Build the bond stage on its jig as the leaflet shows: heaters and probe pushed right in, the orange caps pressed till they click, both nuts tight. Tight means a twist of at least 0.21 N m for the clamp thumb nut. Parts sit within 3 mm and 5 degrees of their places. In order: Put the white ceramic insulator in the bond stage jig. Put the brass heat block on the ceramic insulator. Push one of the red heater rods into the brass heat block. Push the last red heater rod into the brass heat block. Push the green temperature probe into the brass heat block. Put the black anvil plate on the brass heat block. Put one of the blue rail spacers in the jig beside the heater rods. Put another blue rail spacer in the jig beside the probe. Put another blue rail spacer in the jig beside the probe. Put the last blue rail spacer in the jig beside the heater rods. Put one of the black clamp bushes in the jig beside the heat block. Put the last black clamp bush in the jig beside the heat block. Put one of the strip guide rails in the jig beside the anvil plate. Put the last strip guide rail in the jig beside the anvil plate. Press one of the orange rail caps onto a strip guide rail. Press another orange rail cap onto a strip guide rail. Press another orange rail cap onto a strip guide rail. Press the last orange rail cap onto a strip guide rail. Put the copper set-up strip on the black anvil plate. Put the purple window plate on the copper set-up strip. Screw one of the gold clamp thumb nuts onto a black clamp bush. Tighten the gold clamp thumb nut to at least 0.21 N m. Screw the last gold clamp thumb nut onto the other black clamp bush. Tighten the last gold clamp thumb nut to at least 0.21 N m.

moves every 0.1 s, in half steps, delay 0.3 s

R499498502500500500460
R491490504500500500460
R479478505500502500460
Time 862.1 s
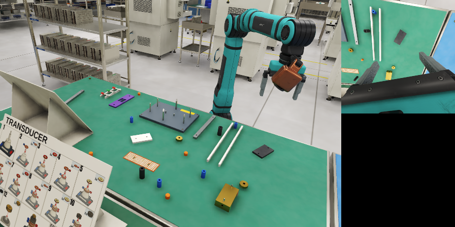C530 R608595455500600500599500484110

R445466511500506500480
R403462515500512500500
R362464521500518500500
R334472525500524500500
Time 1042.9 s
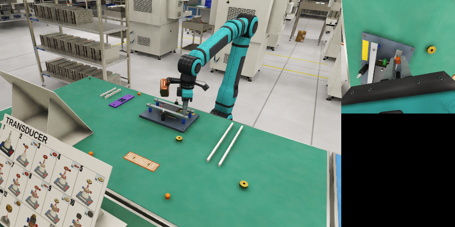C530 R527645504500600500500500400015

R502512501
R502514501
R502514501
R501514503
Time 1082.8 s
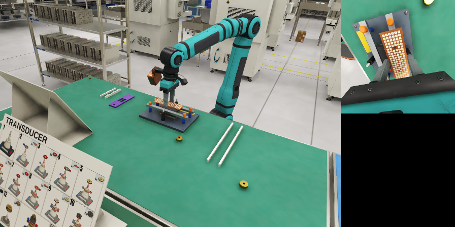C530 R509642520500600499450499413049

hold
hold
hold
hold
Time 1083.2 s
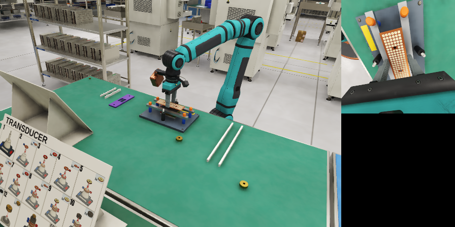C530 R510646524500600500450500413049

R502498501
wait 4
R502500501501500503500
R502504501
R502508501
R502510501
R501512503
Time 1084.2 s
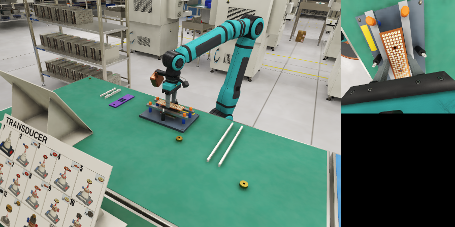C530 R510647524500600500450500413049

R501512503
R501510503
hold
hold
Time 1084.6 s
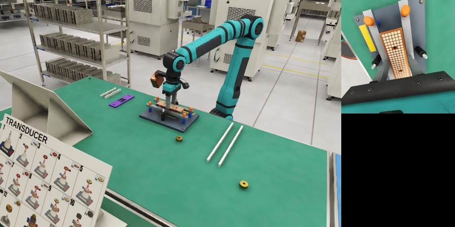C530 R510649524499600500450500413049

hold
hold
R502498501502500501514
R502498501502500501508
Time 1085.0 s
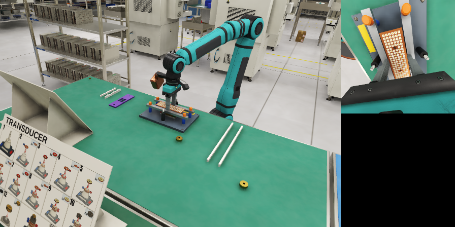C530 R510650524499600500450500413049

hold
hold
R501494503
R499482502
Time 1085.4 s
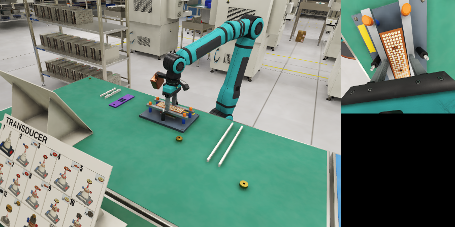C530 R510650524499600501450500413057

R493468505498496499500
R471456517498486499500
R443452530500472500500
R405458547500450500500
R376466561500430500500
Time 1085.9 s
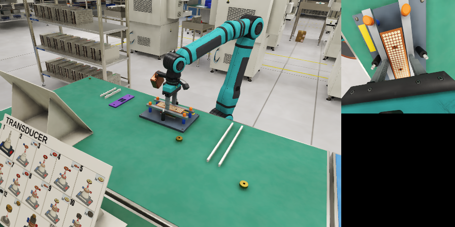C530 R510647524499600501451500413057

R358476570500412500500
R354484575500400500500
R354490575502394501500
R354496573502390501500
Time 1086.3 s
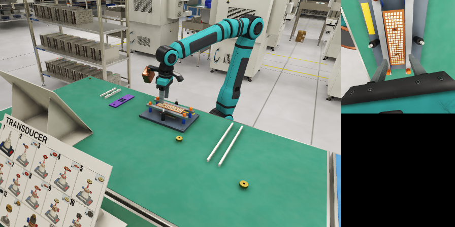C530 R496641531499600500475500403057

R354502573502390501500
R354508575502390501500
R351516576502396501500
R354526575502404501500
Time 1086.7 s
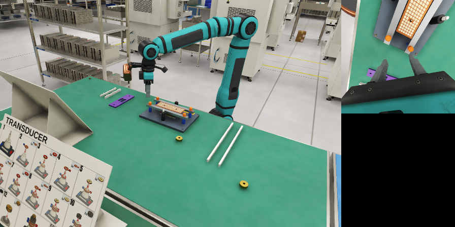C530 R474640541500600500529500404057

R369542567500422500500
R392552556500442500500
R428552538500466500500
R460544522
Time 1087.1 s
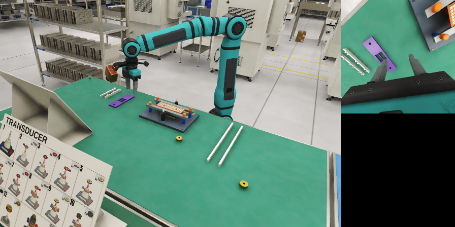C530 R451643552500600500574500433057

R483528512
R495518506501498503500
hold
hold
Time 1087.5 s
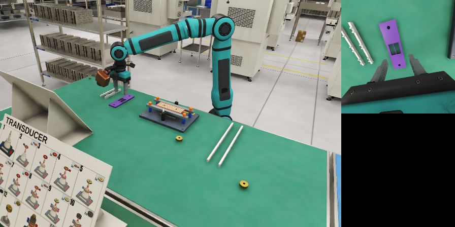C530 R440651558501600500586499448057

hold
hold
hold
R502512501500500500506
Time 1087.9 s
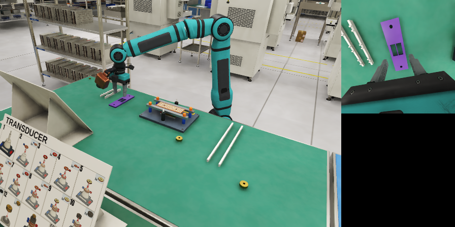C530 R439653558500600500586500449057

R499530502
R499548502
R499556502
R502550501
R504540502
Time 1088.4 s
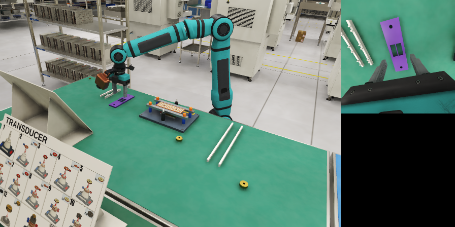C530 R439655558500600500586500449063

R504524502
hold
hold
R502500501
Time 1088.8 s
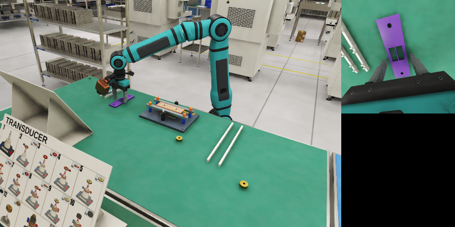C530 R439663558500600500586500449063

hold
hold
hold
R502498501500500500460
R502498501500500500460
